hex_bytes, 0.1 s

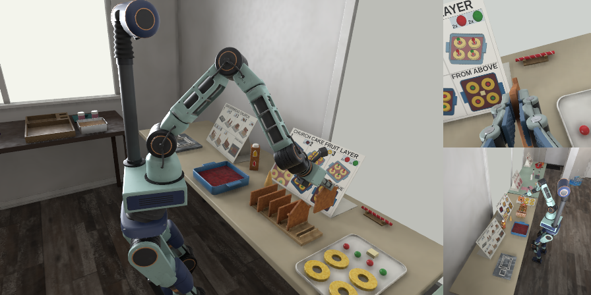R 407 511 899, 69 58 44, 54 0 -84, 7. Base. Camera 731, 1 38 92, 100 -3 0

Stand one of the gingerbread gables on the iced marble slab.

8ED763844800800800FFF800800800
